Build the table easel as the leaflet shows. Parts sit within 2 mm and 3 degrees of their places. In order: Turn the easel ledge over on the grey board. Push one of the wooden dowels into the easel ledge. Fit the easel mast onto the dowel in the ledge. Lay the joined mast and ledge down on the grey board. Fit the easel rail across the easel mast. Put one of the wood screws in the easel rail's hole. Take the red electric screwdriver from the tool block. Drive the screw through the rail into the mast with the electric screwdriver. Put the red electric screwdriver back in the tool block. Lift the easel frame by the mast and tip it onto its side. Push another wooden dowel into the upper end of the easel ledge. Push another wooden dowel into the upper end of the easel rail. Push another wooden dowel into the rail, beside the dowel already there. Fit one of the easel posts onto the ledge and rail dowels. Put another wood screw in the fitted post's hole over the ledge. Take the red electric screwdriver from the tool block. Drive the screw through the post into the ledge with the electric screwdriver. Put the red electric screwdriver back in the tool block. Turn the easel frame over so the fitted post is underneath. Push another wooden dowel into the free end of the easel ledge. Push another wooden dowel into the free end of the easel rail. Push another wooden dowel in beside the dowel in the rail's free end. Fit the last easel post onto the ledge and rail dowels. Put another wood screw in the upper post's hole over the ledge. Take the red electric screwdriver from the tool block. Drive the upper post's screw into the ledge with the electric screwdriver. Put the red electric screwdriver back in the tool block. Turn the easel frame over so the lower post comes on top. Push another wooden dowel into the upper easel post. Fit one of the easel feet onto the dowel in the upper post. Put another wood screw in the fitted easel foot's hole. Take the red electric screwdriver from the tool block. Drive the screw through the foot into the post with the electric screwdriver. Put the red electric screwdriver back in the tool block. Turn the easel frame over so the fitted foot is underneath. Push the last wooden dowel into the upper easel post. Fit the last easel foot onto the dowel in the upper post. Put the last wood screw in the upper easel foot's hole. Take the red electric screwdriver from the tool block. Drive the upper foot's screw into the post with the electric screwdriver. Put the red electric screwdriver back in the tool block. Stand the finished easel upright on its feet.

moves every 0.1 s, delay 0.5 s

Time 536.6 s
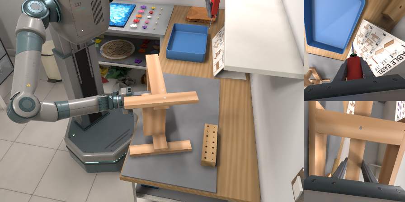C546 R505716462599500512499400505050e375679410 L594695625521587455591499541042e502635690

L550509548499477497500
L552507545498476497500
L552507543498476497500
L551506537498477498500
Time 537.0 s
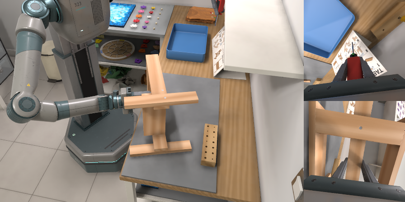C546 R505716462599500512499400505050e374678410 L609700644533586461578498562042e504635689

L546506531498479498500
L536507522498482498500
L525508514499486499500
L513505507
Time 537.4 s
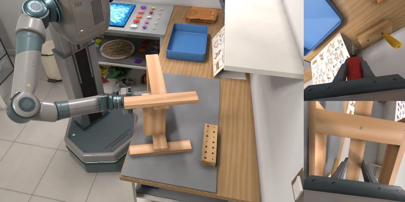C546 R505716462599500512499400506050e374679410 L626704661544584469559499581042e513635683

L505501501500496499500
L500498500
hold
hold
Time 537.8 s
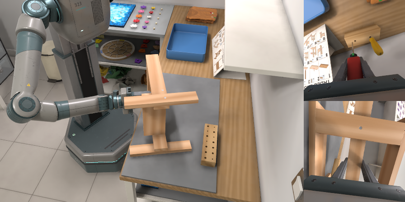C546 R505716462599500512499400506050e374678410 L641708672552583479538500592042e524636674

hold
hold
hold
hold
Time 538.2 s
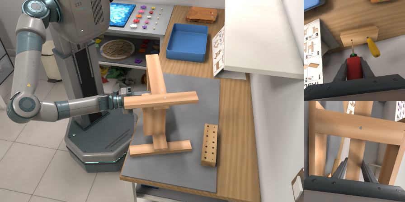C546 R505716462599500512499400506050e374679410 L644709673553582481533500594042e525636673

L497497498
hold
L497497498
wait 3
L498507501
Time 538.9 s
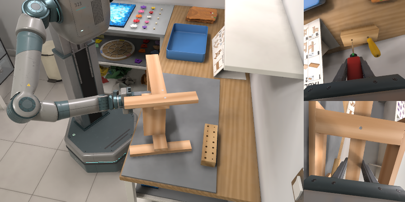C546 R505716462599500512499400506050e374679410 L644709673553582481533500594042e524636673

L497518501500501501500
L497527500
L498529500
L498529499
L498528500
L498524499
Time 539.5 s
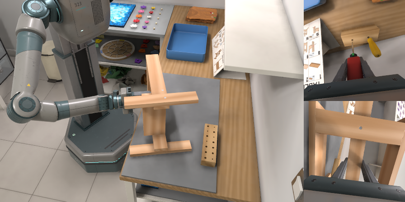C546 R505716462599500512499400506050e374679410 L643710673553582481533500594042e525637673

L498518500
L498510500
hold
hold
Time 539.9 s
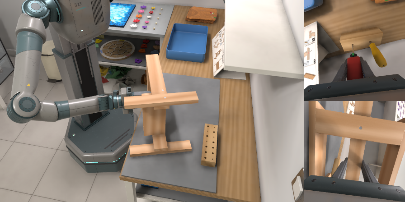C546 R505716462599500512499400506050e374679410 L643721673552583481534500594042e529639669

hold
hold
L498498500500500499524
hold
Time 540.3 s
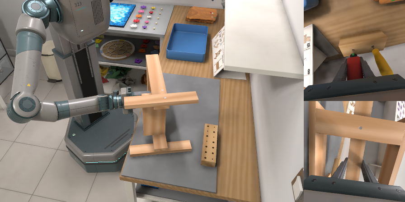C546 R505716462599500512500400506050e374679410 L643728673552583481534500594042e531640666

L497497500
R499498500 L496495500
R499489500 L492488502500500501500
R500478501502500500500 L487480504
R507461506511501500500e509484494 L480469506
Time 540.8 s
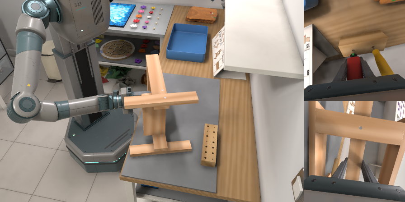C546 R505716462599500512499400506050e375679410 L643728673553583481534500594059e530640667

R515447512521503499500e519485495 L474461509e467490532
R523438520526504498500 L469454512
R529441526528504498500 L468452511500502499500
R534446529528504497500 L468456505503512494500
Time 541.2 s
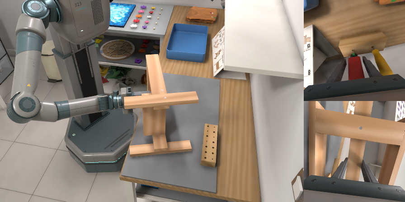C546 R505716462599500512500400505050e374678410 L642727673553583481534500594066e528639670

R537453531529504497500 L470462496507522489500
R540461532530505497500e556517522 L471473485509530485500e461506525
R541468535531505497500e559521528 L472481478509533484500
R542479537531505496500e558529537 L472488472509535484500
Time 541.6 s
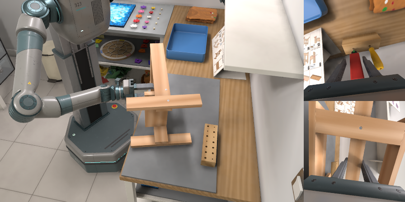C546 R511700466600500507502403476050e383674409 L634714676552583481534500594066e514635682

R543489538532506496500e555536545 L472493469509535484500
R543499537532506496500e550542553 L471495466509535485500
R543509537532506496500e545544560 L471497465508535485500
R541519536532506496500e536547565 L470499465508536486500
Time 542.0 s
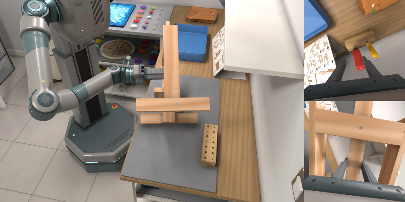C546 R524686476600499499499420440050e401679416 L624702674557578474555487582066e500635691

R538527534531506496500e529545567 L470500465507536487500
R529531528529506497500e519540562 L470501465508536487500
R520531521524505497500e510533552 L470501465507536487500
R510528512515503498500e502522534 L469502466507537488500
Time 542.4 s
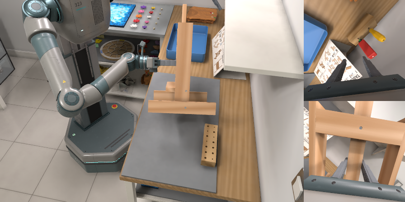C546 R540684489600498491491452413050e419694434 L615700663557572459579466551066e491642695

R503524506e498513518 L469503466507537488500
R499515503e498505506 L469503466507537488500
R497506501499499500500e499501502 L470504468506537489500
Re501500501 L470505469506537489500
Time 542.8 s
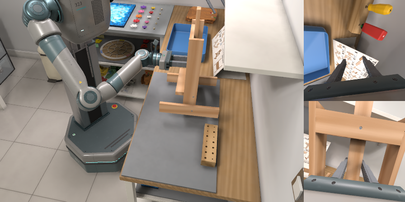C546 R553694500598498482482490402050e425709456 L606701651547568444586450511066e489648695

L471506471506537489500
L471506471506537489500
L471505472505537490500
L472506473505537490500e525495487
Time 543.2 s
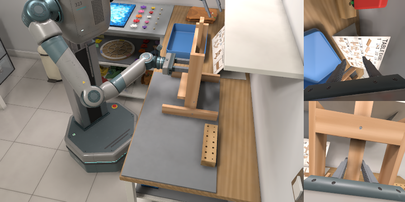C546 R555702502598499480480500402050e424713461 L596702639529568433573439470066e492651693

L472507475504537490500e526495486
L473507476504537489500e525494486
L473507476504538489500e527488485
L474507477504537489500e526487485
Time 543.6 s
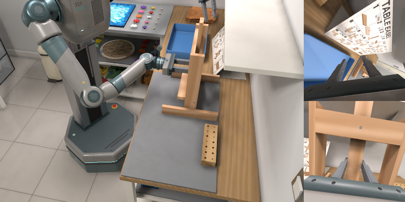C546 R555702502598499480480500402050e424713461 L587705629507571430544435439066e498650690

R498499501 L475508478504537490500e525488484
L476508478503537489500
L477508478503537489500
L478508479502537489500
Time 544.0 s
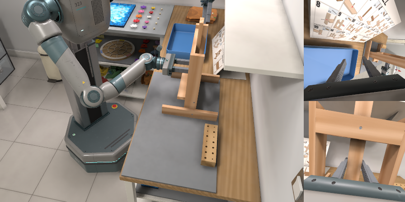C546 R555702502598499480480500402050e424713461 L578708620486575435505435424066e506648686

L479508480502537489500
L480509480502537488500
L480509480502537488500
L481509480501536488500
